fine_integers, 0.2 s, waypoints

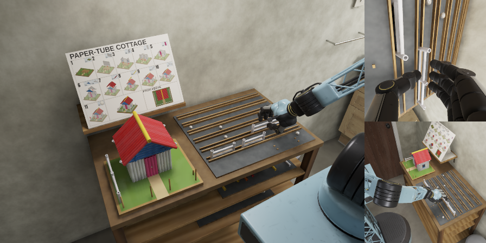R 614 -298 92, 65 -3 -76, 76 -4 65, 18, tips 0 -22 176, 30 19 178, 0 19 178, -30 19 179. Base. Camera -77 489 870, 70 -35 -62, -47 -88 -3
61388,-29838,9230,18586,17573,6477,1761,0,-2170,17575,3034,1922,17791,0,1920,17774,-3034,1943,17863,0,0,0

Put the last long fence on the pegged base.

61779,-29947,8729,18622,17523,6460,1783,0,-2200,17527,3034,1913,17784,0,1928,17769,-3034,1950,17858,4,0,-3
